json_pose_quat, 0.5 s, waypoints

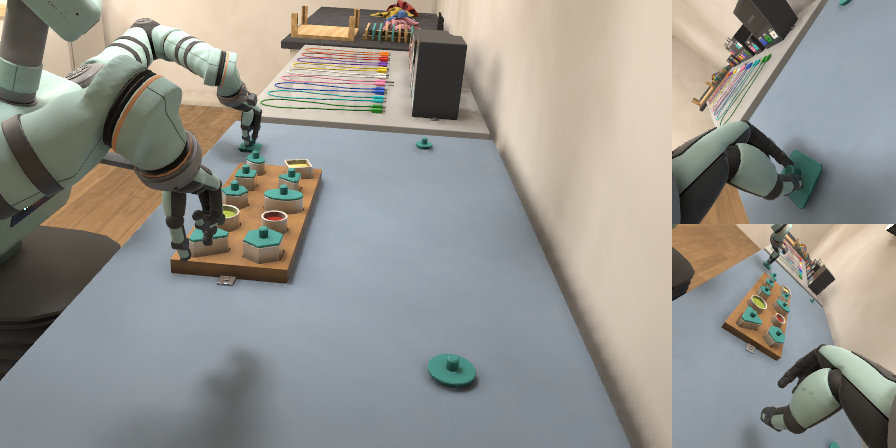R 505 -318 141, 0 0 -100, 34 94 0, 16, tips 12 19 104, 13 60 105, 6 36 62. L 401 430 24, -1 0 -100, -32 -95 0, 3, tips 13 -28 105, 13 -51 106, 5 -37 61. Base. Camera 702 -926 463, -6 90 -42, 99 9 5
{"right": {"position": [0.505, -0.318, 0.141], "rotation": [0.002, -0.173, -0.985, 0.000], "gripper": 0.016, "thumb": [0.012, 0.019, 0.104], "index": [0.013, 0.060, 0.105], "middle": [0.006, 0.036, 0.062]}, "left": {"position": [0.401, 0.430, 0.024], "rotation": [0.001, 0.986, -0.165, -0.005], "gripper": 0.003, "thumb": [0.013, -0.028, 0.105], "index": [0.013, -0.051, 0.106], "middle": [0.005, -0.037, 0.061]}, "base": [0.000, 0.000, 0.000]}

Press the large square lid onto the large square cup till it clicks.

{"right": {"position": [0.504, -0.318, 0.141], "gripper": 0.017, "thumb": [0.012, 0.019, 0.105]}, "left": {"position": [0.408, 0.419, 0.054], "rotation": [0.001, 0.980, -0.199, -0.005], "gripper": 0.000, "thumb": [0.013, -0.033, 0.103], "index": [0.014, -0.046, 0.104], "middle": [0.005, -0.037, 0.058]}}
